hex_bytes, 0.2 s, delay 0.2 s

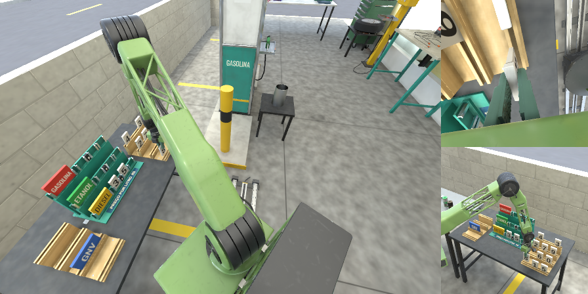R -389 881 766, 0 100 0, 98 0 -22, 12. Base. Camera 966, 0 75 66, 100 0 0

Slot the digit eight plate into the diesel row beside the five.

6B164975D800800800EEB800800800
